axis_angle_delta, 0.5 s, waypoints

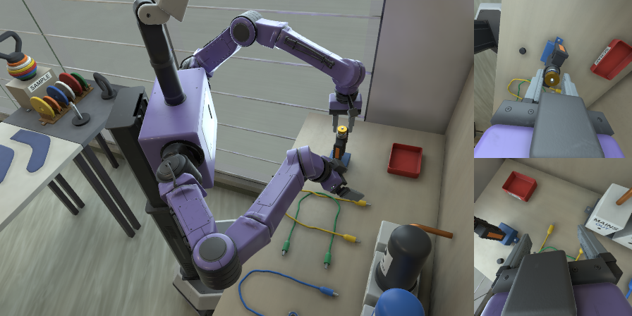R 539 -212 1025, 68 16 -71, 23 -97 0, 94. L 565 11 1041, 0 -1 -100, 98 -17 0, 38. Base. Camera 325 -840 1838, -10 69 -72, 99 0 -14

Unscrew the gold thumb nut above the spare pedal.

right position: 0.0 0.0 0.0
left position: 0.0 -0.1 -0.2; rotation: 0.01 0.00 -1.00 39.8
base: 0.0 0.0 0.0
